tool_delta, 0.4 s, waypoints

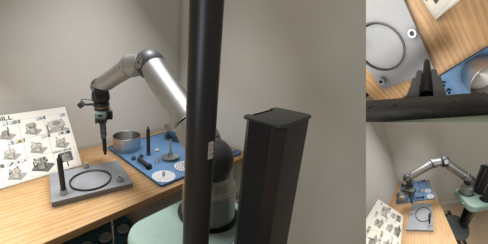R -356 399 1072, 0 100 0, -18 0 98, 17. Base. Camera 567, 1 29 96, 100 -2 0

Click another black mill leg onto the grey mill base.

R572465515499501499483 B500500500
